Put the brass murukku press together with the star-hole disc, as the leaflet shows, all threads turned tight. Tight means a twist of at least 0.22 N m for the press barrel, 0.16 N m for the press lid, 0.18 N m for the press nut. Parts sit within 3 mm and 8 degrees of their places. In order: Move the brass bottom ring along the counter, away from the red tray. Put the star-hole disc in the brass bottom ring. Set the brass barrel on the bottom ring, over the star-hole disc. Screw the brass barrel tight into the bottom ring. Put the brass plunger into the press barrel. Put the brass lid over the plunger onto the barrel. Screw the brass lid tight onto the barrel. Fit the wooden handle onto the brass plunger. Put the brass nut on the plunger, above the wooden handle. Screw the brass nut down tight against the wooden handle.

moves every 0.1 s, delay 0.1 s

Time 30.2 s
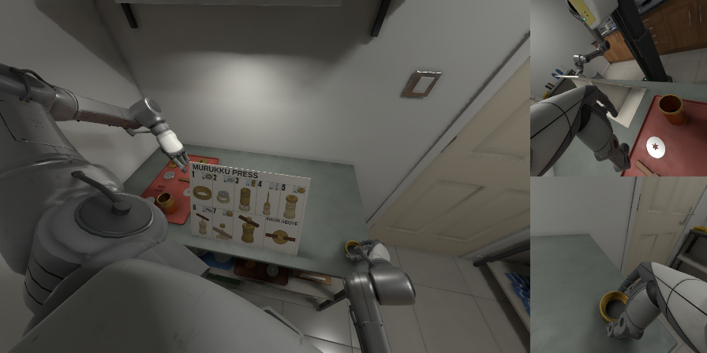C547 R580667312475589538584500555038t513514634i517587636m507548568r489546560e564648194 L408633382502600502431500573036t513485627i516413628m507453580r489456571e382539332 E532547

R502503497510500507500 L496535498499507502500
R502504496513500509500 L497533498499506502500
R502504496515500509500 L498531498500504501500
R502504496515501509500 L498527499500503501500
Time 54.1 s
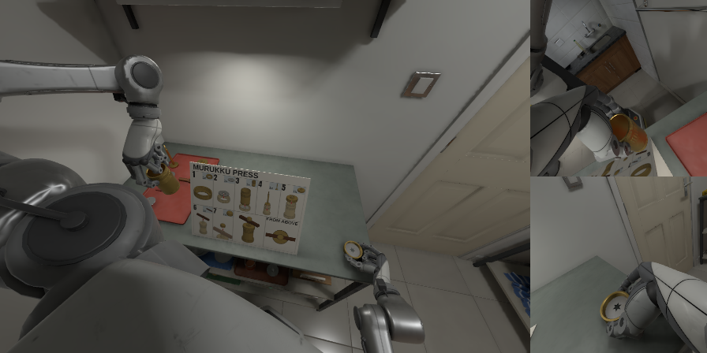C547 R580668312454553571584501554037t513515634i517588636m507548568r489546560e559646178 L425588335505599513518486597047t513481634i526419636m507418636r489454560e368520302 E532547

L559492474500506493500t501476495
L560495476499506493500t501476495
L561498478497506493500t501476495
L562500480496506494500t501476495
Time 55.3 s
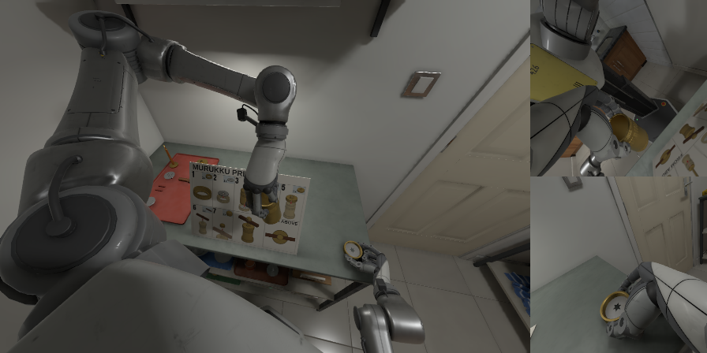C547 R580668312454553571584501554037t513515634i517587636m507548568r489546560e558646177 L501589313520598499539493592047t513481634i526419636m507418636r489454560e426523358 E532547

L566510493499504503500t501476495e579509510
L565512494499503503500t501476495e577511503
L564514496500503503500t501476495
L564516497501503504500t501476495
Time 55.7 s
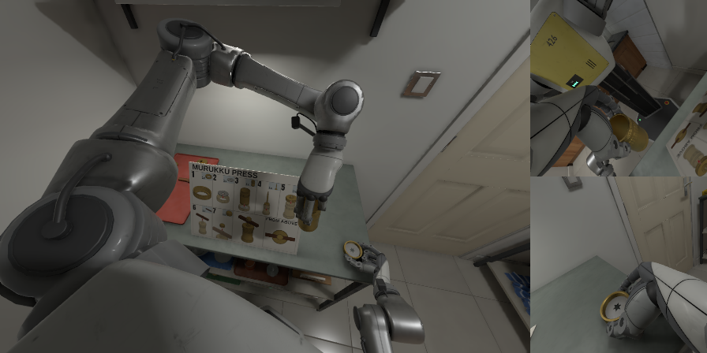C547 R580668312454553571584501554037t513514634i517587636m507548568r489546560e558646177 L531594311513599496545498589047t513481634i526419636m507418636r489454560e466528362 E532547

L563520497502503504500t501476495
L561524498502502504500t501476495
L557530499502502503500t501476495
L554535500502501503500t501476495
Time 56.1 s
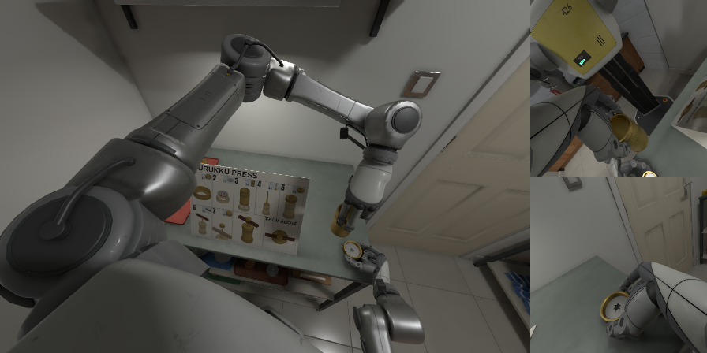C547 R579668312454553571584501554037t513514634i517587636m507548568r489546560e557646177 L553602311506600497549500587047t513481634i526419636m507418636r489454560e488533357 E532547

L547543501502501503500t501476495
L539549501502500502500t501476495
L528552500502500501500t501476495
L519551500502500500500t501476495
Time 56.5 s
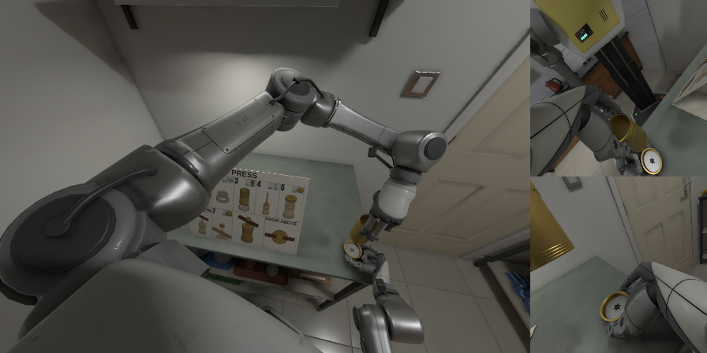C547 R579668312454553571584501554037t513514634i517587636m507548568r489546560e557646178 L573619312500600498550502586047t513481634i526419636m507418636r489454560e509546347 E532547

L511546499t501476495
L506539499t501476495
L502531499t501476495
Rt504526496i502472494 L500524499t501476495
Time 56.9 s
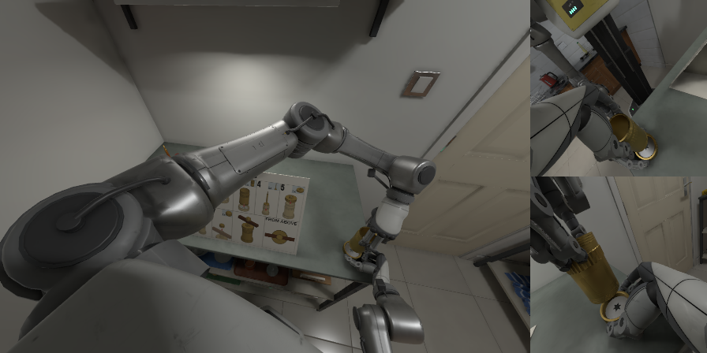C547 R579668312454553571584501554037t513514634i517587636m507548568r489546560e557646177 L579638312499600499550501586047t513481634i526419636m507418636r489454560e517560340 E532547

L500513499t501476495
Lt501476495
L499499499t501476495
Lt501476495
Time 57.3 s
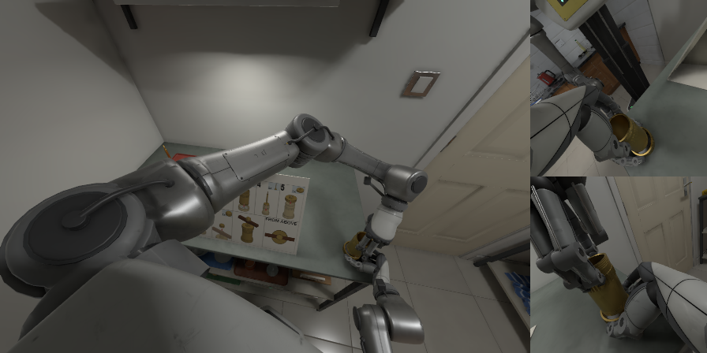C547 R579668312454553571584501554037t513514634i516587635m507548568r489546560e557646177 L579645312500600500550500586047t513481634i526419636m507418636r489454560e518565338 E532547

Lt501476495
Lt501476495
L498498500t501476495
Rt503527495 L497498500t501476495
Rt503527495 L497499500t501476495
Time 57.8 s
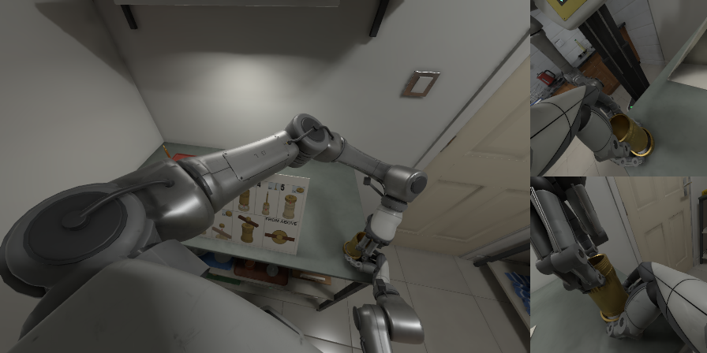C547 R579668312454553571584501554037t513514634i516587635m507548568r489546560e557646178 L579646312500600500550500586047t513481634i526419636m507418636r489454560e517565338 E532547

Rt503527496 Lt501476495
Rt503527496 Lt501476495
Rt503527496 Lt501476495
Rt503527495 L499498500t501476495
Rt503527495 L499498502t501476495
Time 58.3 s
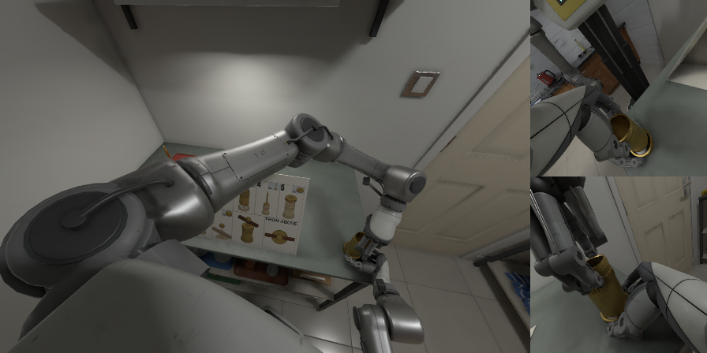C547 R579668312454553571584501554037t513514634i516587635m507548568r489546560e557646177 L579646312500600500550500586047t513481634i526419636m507418636r489454560e517565339 E532547

Rt503527495 L499499503t501476495
Rt503527495 L498502501t501476495
Rt503527495 L498504500t501476495
Rt503527495 L499504499t500476495
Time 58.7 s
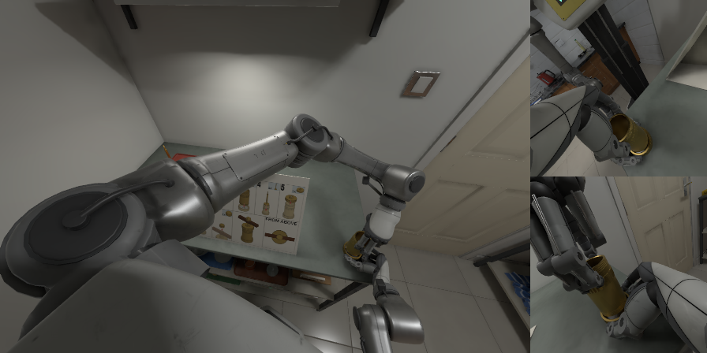C547 R579668312454553571584501554037t513514634i516587635m507548568r489546560e557646177 L579646313500600500550500587047t513481634i526419636m507418636r489454560e517565338 E532547

Rt502527496 L499503499t500476495
Rt502527496 L499503500t500476495
Rt502527495 L499502500t500476495
Rt502527495 Lt500476495
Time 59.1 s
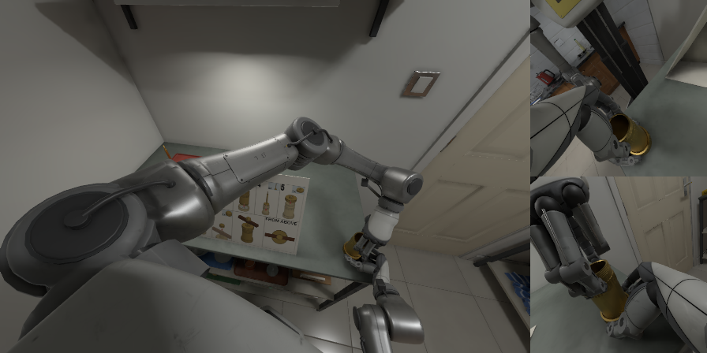C547 R579668312454553571584501554037t513514634i516587635m507548568r489546560e557646178 L579648313500600500550500586046t513481634i526419636m507418636r489454560e518567338 E532547

Rt502527495 Lt500476495
Rt502527495 Lt500476495
Rt502527495 Lt500476495
Rt502527495 L499501500500503500500t500476495
Rt502527495 L499501500500512500500t500476495
Rt502527495 L499501499500525500500t500476495
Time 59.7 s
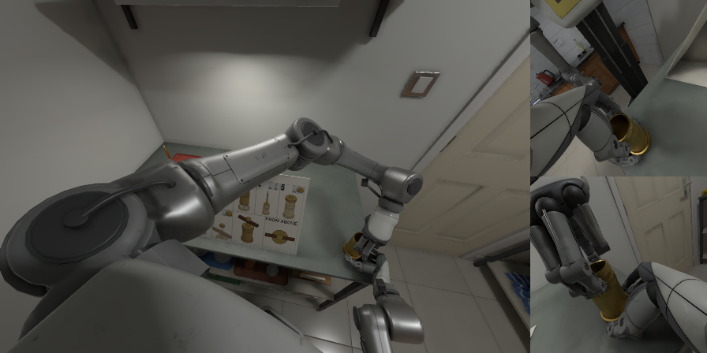C547 R579668312454553571584501554037t513514634i515587635m507548568r489546560e557646178 L579648313500600500552500586046t513481634i526418636m507418636r489454560e518567337 E532547

Rt502527495 L499501499500541500500t500476495
Rt502527495 L499501499501551500500t500476495
Rt501527495 L499501499501556500500t500476495e525494471
Rt501527495 L498501499501556501500t500476495e516496479
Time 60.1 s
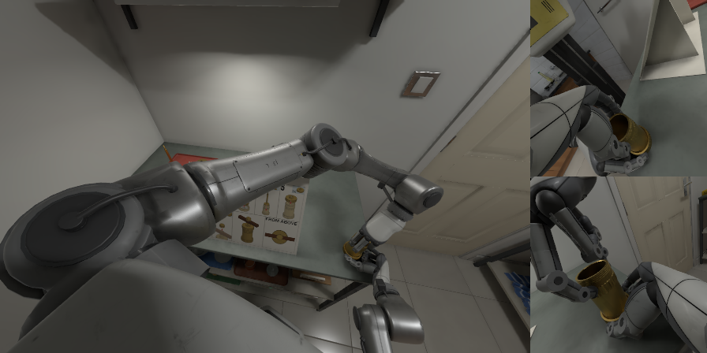C547 R579668312454553571584501554037t513514634i515587635m507548568r489546560e557646178 L579649313500600499588500548046t513481634i526419636m507418636r489454560e527565328 E532547

Rt501527495 L498501499501556501500t500476495e509496488
Rt501527495 L498501499500557501500t500476495e502497497
Rt501527495 L498501499500557500500t500476495e498498505
Rt501527495 L498501500501556500500t500476495
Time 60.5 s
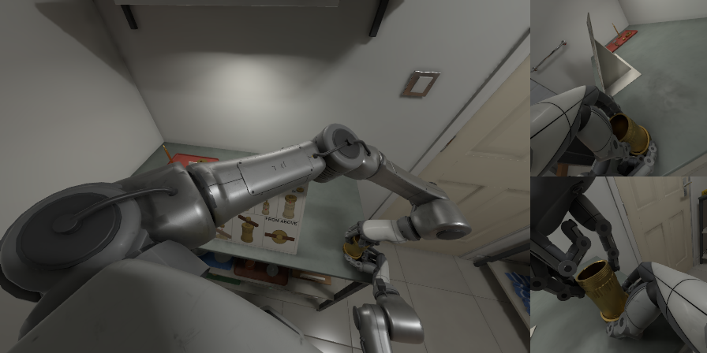C547 R579668312454553571584501554037t513514634i515587635m507548568r489546560e557646178 L578649313499600499595500469046t513481634i526419635m507419635r489454560e531562324 E532547

Rt501527495i504472494 L498501499501556500500t500476495
Rt501527495 L498501499501556500500t500476495e493480513
Rt500527495e505499499 L498501500500556501500t500476495
Rt501527496 L498501500500556501500t500476495
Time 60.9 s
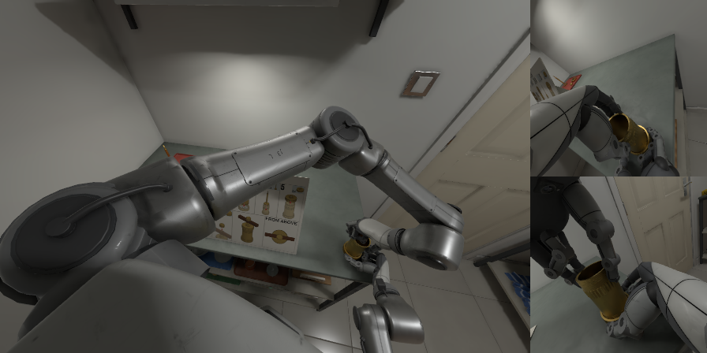C547 R579667312454553571584501554037t513514634i516587635m507548568r489546560e557646178 L578648313500600501543501410046t513481634i526419635m507419635r489454560e528554328 E532547

Rt501526496 L498501500500556500500t500476495
Rt501527495 L498501499500556500500t500476495i499511498
Rt501527495 L498501500500556500500t500476495
Rt501527495 L498501500500556500500t500476495
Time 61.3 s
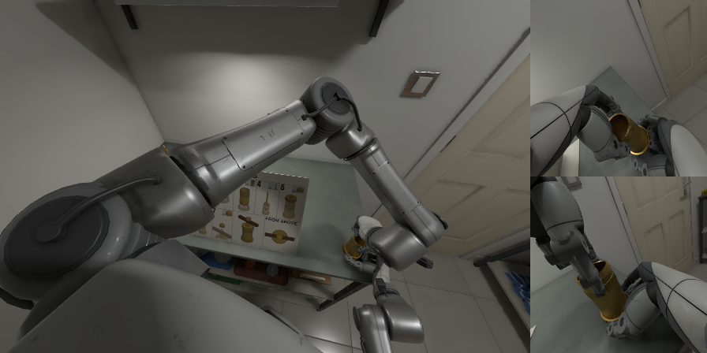C547 R579668312454553571584501554037t513514634i517587635m507548568r489546560e559646178 L579649313499600501455501411046t513481634i526419635m507419635r489454560e521540337 E532547

Rt501526495 L498501500500556500500t500476495
Rt501526495 L498501500499553500500t500476495
Rt501526495 L498501500499545500500t500476495
Rt501526496 L497501500499532500500t500476495
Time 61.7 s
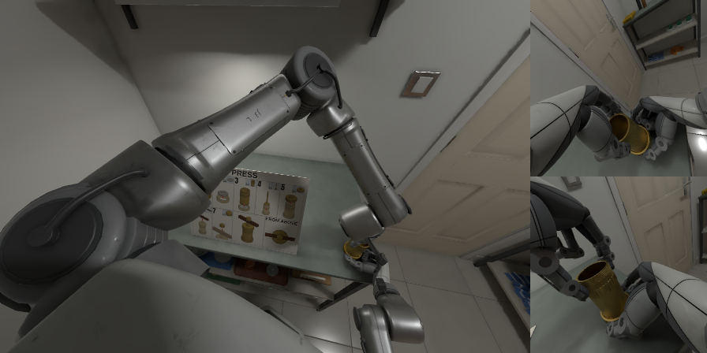C547 R580668312454553571584501554037t513514634i517587635m507548568r489546560e559646178 L579649313500600501408500460046t513481634i526419635m507419635r489454560e514533342 E532547

Rt501527496 L498501500500516500500t500476495
Rt501527496 Lt500476495
Rt501527495 L498501500500501500500t500476495
Rt501527495 Lt500476495
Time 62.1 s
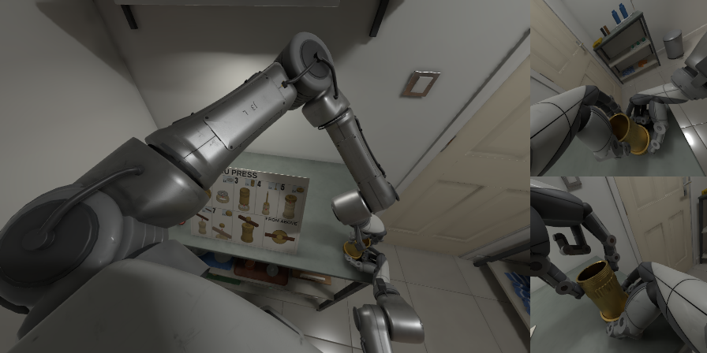C547 R579668312454553571584501554037t513514634i517587635m507548568r489546560e558646178 L579649313500600501401500489046t513481634i526419635m507418635r489454560e512530343 E532547

Rt501527495 L499498500t500476495
Rt501527495 Lt500476495
Rt501527495 Lt500476495
Rt501527495 Lt500476495
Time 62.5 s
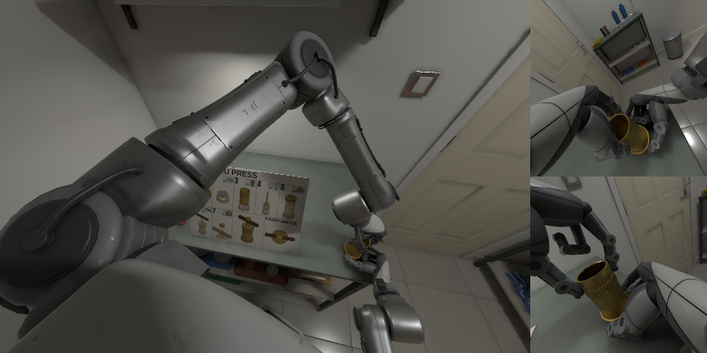C547 R579668312454553571584501554037t513514634i517587635m507548568r489546560e559646177 L579649313500600501401500489046t513481634i526419635m507419636r489454560e512529343 E532547

Rt501527495 Lt500476495
Rt501527495 L499498500t500476495
Rt501527495 Lt500476495
Rt501527495 Lt500476495
Rt501527495 Lt500476495
Rt501527495 Lt500476495
Rt501527495 Lt500476495
Rt501527495 Lt500476495
Rt501527495 Lt500476495
Rt501527495 L499500500t500483497i499508499m500509498
Rt501527495 L498501499t500495500i500502500m500503500
Rt501527495 L498502500500499500500t500501500i500499500m500499500
Rt501527495 L498502500499498500500
Rt501527495 L498501500499495500500t500501500i500499500
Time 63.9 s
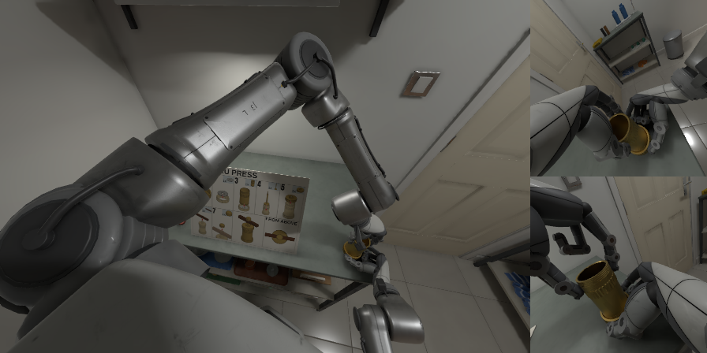C547 R579668312454553571584501554037t513514634i517587635m507548568r489546560e558646178 L579649313500600501401500488049t513483634i527417636m507417636r489454560e512530343 E532547

Rt501527495 L498499499500486500500m500499500
Rt501527495 L498499499500475500500t500503500i500497500m500497500
Rt501527495 L499499499500462500500t499505500i499494500m500494500r500501504e510518495
Rt501527495 L499498499500451500500t499503500r500503506
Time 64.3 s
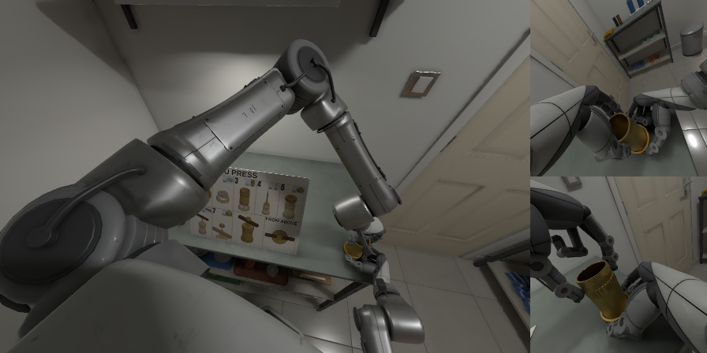C547 R579668312454553571584501554037t513514634i517587635m507548568r489546560e559646177 L578649313500600500408500462054t513485634i527415636m507414636r489454560e513535343 E532547

Rt501527495 L499499498501446500500i499498500r500503507
Rt501526495 L499499498501445500500r500501506
Rt501527495 L500500499501445500500r500500505
Rt501527495 L500500499501445500500
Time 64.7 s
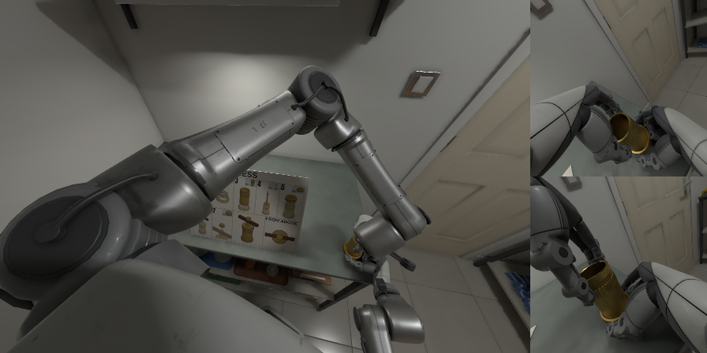C547 R579668312454553571584501554037t513514634i517587635m507548568r489546560e559646177 L578648313500600500452500412060t512487634i526411636m507411636r489457568e520543338 E532547

Rt501527495 L499500499501445500500m500501500
Rt501527495 L499500499500445500500
Rt501527495 L500500499500445500500
Rt501527495 L500500500500446500500
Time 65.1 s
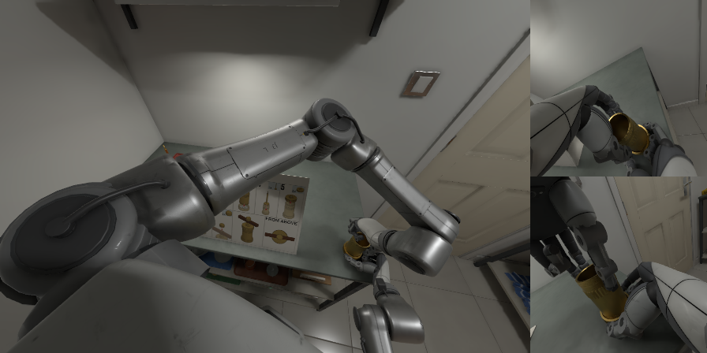C547 R579668312454553571584501554037t513514634i517587635m507548568r489546560e558646178 L578649313500600500530500405060t512487634i525411636m507411636r489457571e527555331 E532547

Rt501527495 L499499500500446500500
Rt501527495 L499499500500446500500
Rt501527495 L499500500500446500500
Rt501527495 L499501500500446500500e497517496
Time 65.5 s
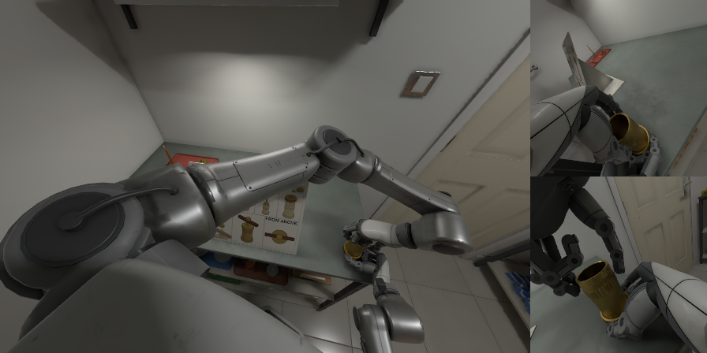C547 R579668312454553571584501554037t513514634i517587635m507548568r489546560e558646178 L579648313500600500590500456060t512487634i525411636m507411636r489457571e529566325 E532547

Rt501527495 L498500501500446500500e494509503
Rt501527495 L499499501501446499500
Rt501527495 L499499501501446499500
Rt501527495 L499500501500448499500
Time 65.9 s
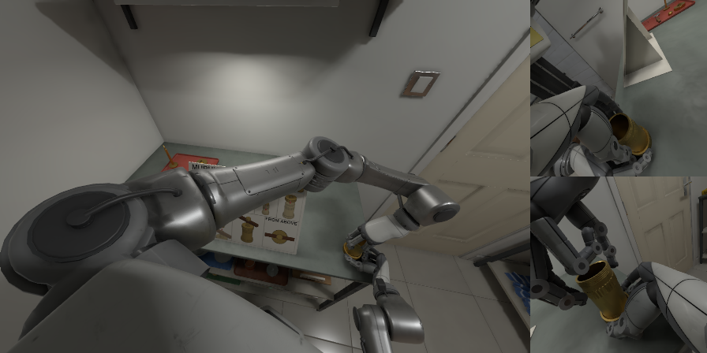C547 R579668312454553571584501554037t513514634i517587635m507548568r489546560e558646178 L579649313499600501594500534060t512487634i525411636m507411636r489457571e526572326 E532547

Rt501527495 L498500501499456499500
Rt501527495 L498499500500467499500
Rt501527495 L499499500500481499500
Rt501527495i502472494
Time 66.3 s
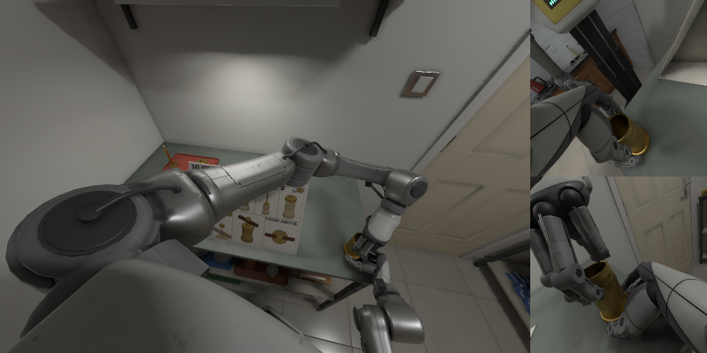C547 R579668312454553571584501554037t513514634i517587635m507548568r489546560e559646177 L579649313499600501554500584060t512487634i525411636m507411636r489457571e516578335 E532547

Rt501527495
Rt501527495
Rt502527495 Lt500498500i500502500m500503500
Rt501527495 Lt501495500i500505500m500506500
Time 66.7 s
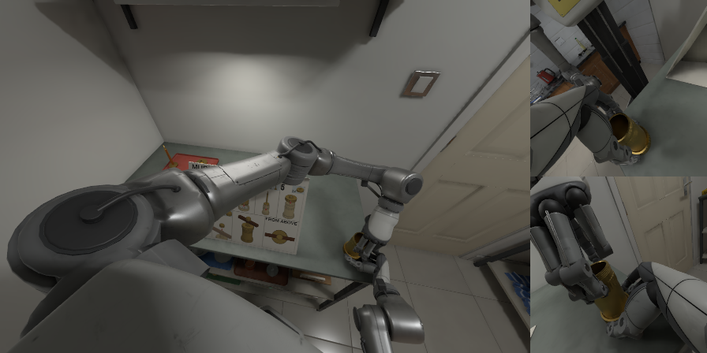C547 R579668312454553571584501554037t513514634i516587635m507548568r489546560e558646177 L579649313499600500549500587060t512487634i525411636m507412636r489457571e514579337 E532547

Rt501527495 L499499499500501500500
Rt501527495 L499499499500502500500t501496500i500505500m500506500
Rt501527495 L499499500500503499500t501496500i500506500m500501500
Rt501527495 L499499500500505499500t500501500i500501500m500502499
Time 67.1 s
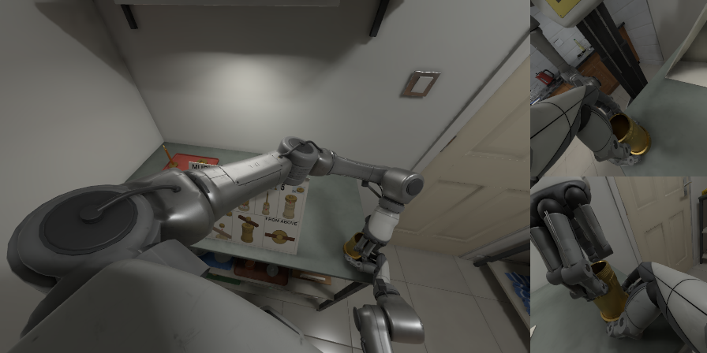C547 R579668312454553571584501554037t513514634i516587635m507548568r489546560e558646177 L579649313499600500551500586050t513483634i525417636m507417636r489457571e515578336 E532547

Rt501527495 L499499500500509500500t500493499i500504499m499505498r500500499
Rt501527495 L499500500500518500500t501485497i499508498m499510497r500500497
Rt501527495 L499500500501530500500t501480496i499511498m500511497
Rt501527495 L499499500501542500500t501481497r500500497
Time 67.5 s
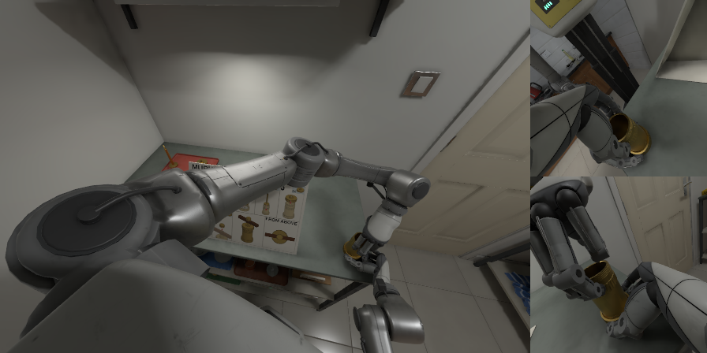C547 R579668312454553571584501554037t513514634i516587635m507548568r489546560e558646177 L579649313500600500572500569047t513481634i526417635m506418635r489456569e520576332 E532547

Rt501527495 L499499499500550500500t501481496i499511498m500512497r500500497
Rt501527495 L499499499500553500500t501481496r500500497
Rt501527495 L499499500501554500500t501481496r500500497
Rt501527495 L499499500501554500500t501481497r500499497
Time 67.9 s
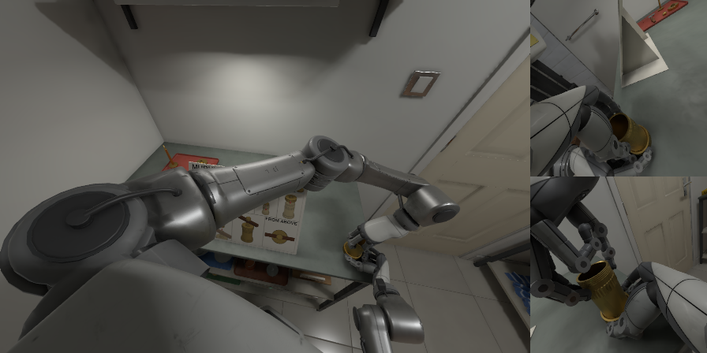C547 R579668312454553571584501554037t513514634i516587635m507548568r489546560e558646178 L579649313500600500600500501047t513481634i526418635m506418635r489456565e529569325 E532547

Rt500527495 L499499500501554500500t501480497r500499497
Rt500527495 L498499500501554500500t501480497
Rt500527495 L499499500501554500500t501480497r500499498
Rt500527495 L499499500500554500500t501480496i499510499e497478509
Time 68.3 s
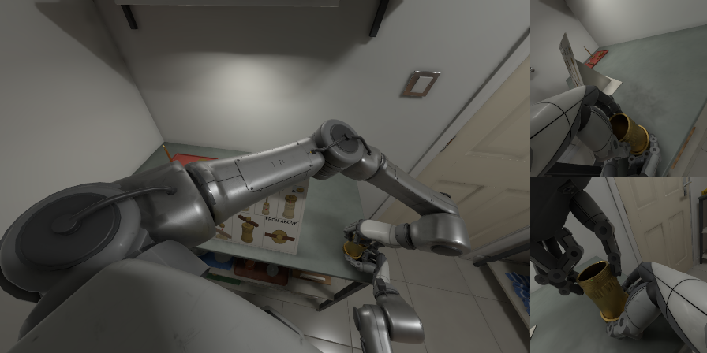C547 R579668312454553571584501554037t513514634i516587635m507548568r489546560e558646178 L579649313500600500577500437047t513481634i526418635m506419635r489455562e530561325 E532547

Rt500527495 L499499499500554501500t500480496r500499499
Rt500526495 L499499500500553500500t500480496r500499499e489477516
Rt500527495 L498500500500553500500t500480496
Rt500527495 L499499500500553500500t500479496m501510498
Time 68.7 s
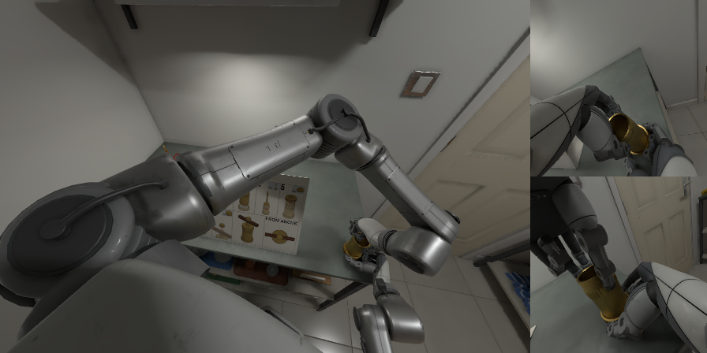C547 R579668312454553571584501554037t513514634i516587635m507548568r489546560e558646178 L579649313500600500509500400047t513482634i526418635m506419635r489454560e528550330 E532547

Rt500527495 L499499500500554500500t500479496
Rt500527495 L498500500500553500500t500479496
Rt500526495 L498500500500553500500t500479496
Rt500526495 L499499500499553500500t500480496
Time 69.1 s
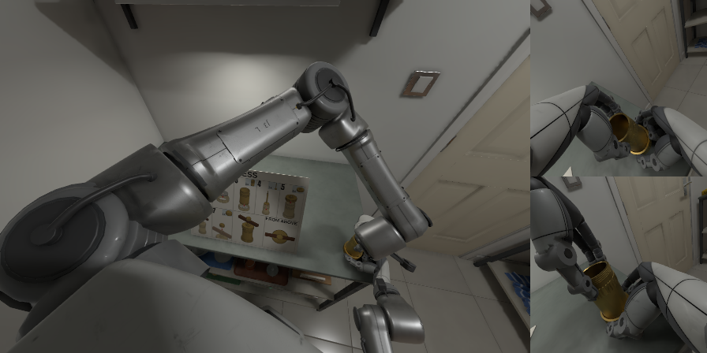C547 R580668312454553571584501554037t513514634i516587635m507548568r489546560e559646178 L579649313500600501435500424047t513481634i526418635m507419636r489454560e521539337 E532547

Rt500527495 L498500500499551500500t500480496
Rt500527495 L498500500499543500500t500480496e489482506
Rt500527495 L498499500499533500500t500480496
Rt500527495 L499500500499518500500t500480496i498511498
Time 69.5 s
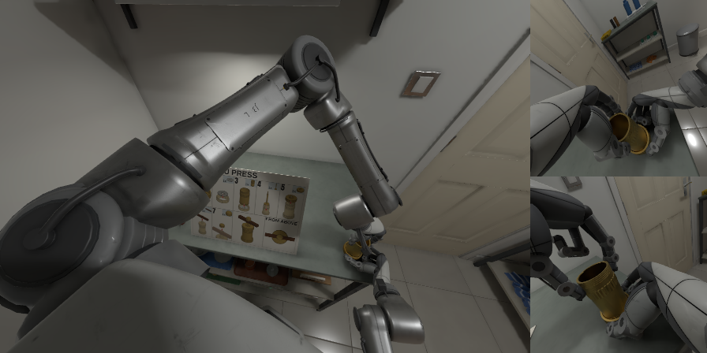C547 R579668312454553571584501554037t513514634i516587635m507548568r489546560e559646177 L579649313500600501401500483047t513481634i526418636m507418636r489454560e513531342 E532547

Rt500527495 L499500500t500480496
Rt500527495 Lt500480496m500511497
Rt500527495 Lt500480496
Rt500527495 Lt500486498i499508499m500508498
Rt499527495 Lt500496500i500502500m500502500
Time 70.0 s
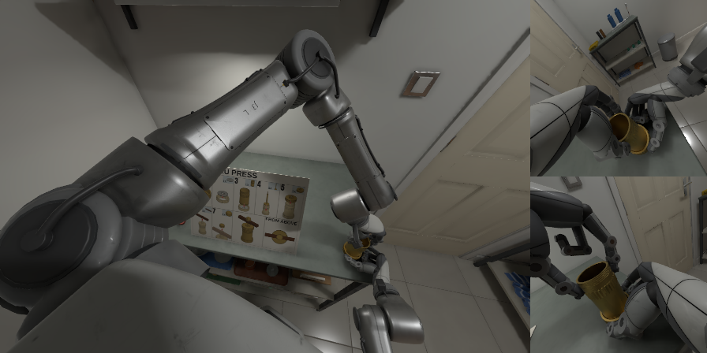C547 R579668312454553571584501554037t513514634i516587635m507548568r489546560e558646177 L578649313500600501400500494047t513481634i526418635m507418636r489454560e512529342 E532547

Rt499527495 L499500500500497500500t500501500i500499500m500499500
Rt499527495 L499500500500496500500
Rt499527495 L499500500500493500500t500501500
Rt499527495 L499500500500486500500t500501500i499500500m500499500
Rt499527495 L499500500500475500500t499503500i500497500m500497500e504511499
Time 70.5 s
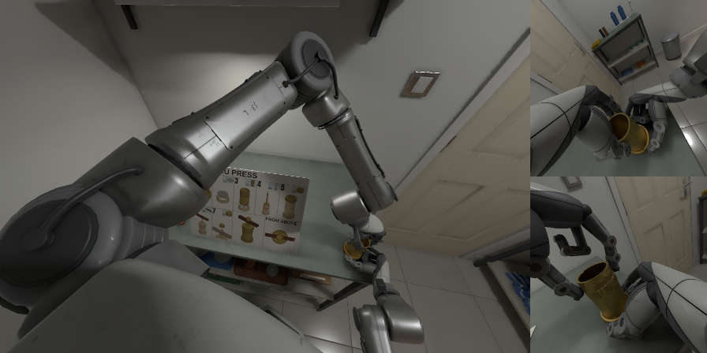C547 R579668312454553571584501554037t513514634i516587635m507548568r489546560e558646177 L578649313500600501401500489051t513483634i526416636m507416636r489454560e512530343 E532547

Rt499527495 L500500499500461500500t499505500i500494500m500494500r500501504
Rt499527495 L500500499500450500500t499504500m500496500r500501506
Rt499527495 L500499499500445500500t500502500i500498500r500501506e522525484
Rt499527495 L499499499501444500500r500501506
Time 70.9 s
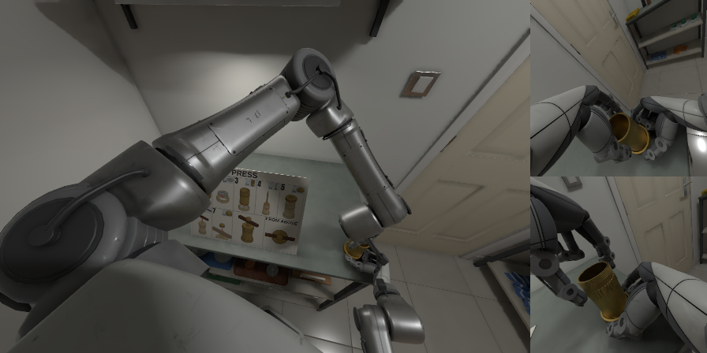C547 R580668312454553571584501554037t513514634i516587635m507548568r489546560e559646177 L579649313500600500419500441060t512487634i526411636m507411636r489455564e516537341 E532547

Rt499527495 L499499499501444500500i500501500r500501505
Rt499527495 L499500499501444500500
Rt499527495 L499500499500444500500r500501502
Rt499527495 L499500499500444500500
